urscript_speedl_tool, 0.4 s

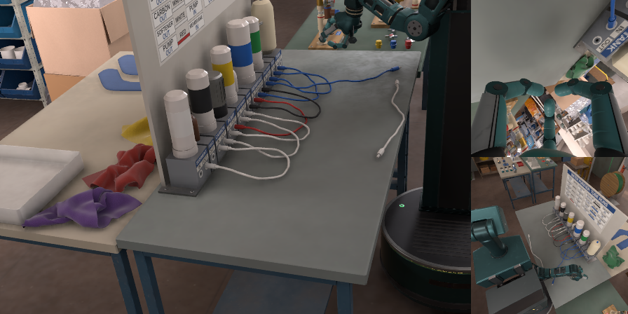R 240 766 2098, -67 66 34, -65 -74 14, 21, tips 0 -19 136, 16 9 136, -17 10 137. Base. Camera 850, -6 50 86, 99 12 0

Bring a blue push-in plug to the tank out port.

speedl(in_tool([-0.098, -0.128, -0.064, 0.72, 0.09, -1.06]), a=5)
rq_move(219)
set_thumb([0.000, 0.000, 0.000])
set_index([0.000, 0.000, 0.000])
set_middle([0.000, 0.000, 0.000])
set_base([0.000, 0.000, 0.000])
